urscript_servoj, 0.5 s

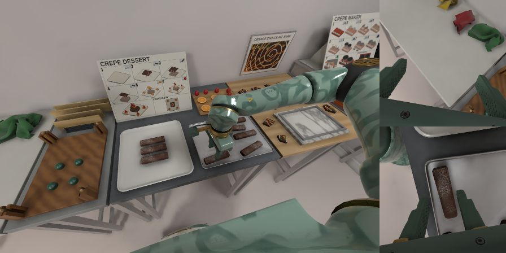R joints 94 46 -109 125 -128 89 -41, 359 -180 89, -1 -1 -100, 100 10 -1, 41. L joints 118 129 -74 127 101 -100 -119, 240 642 372, 58 50 -65, 65 -76 -1, 102. Torso joints 377. Base. Head -15 50. Camera 127 -19 549, 62 -17 -77, -26 -97 0
servoj([1.6402, 0.8017, -1.9085, 2.1794, -2.2329, 1.5459, -0.7123]) # right
rq_move(160) # right
servoj([2.0571, 2.2550, -1.2953, 2.2084, 1.7639, -1.7539, -2.0715]) # left
rq_move(18) # left
set_torso([0.377])
set_base([0.000, 0.000, 0.0000])
set_head([-0.2620, 0.8729])

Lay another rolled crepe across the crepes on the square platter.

servoj([1.5232, 0.8330, -1.9665, 2.1060, -2.3310, 1.4301, -0.7180]) # right
set_base([0.000, 0.000, 0.0001])
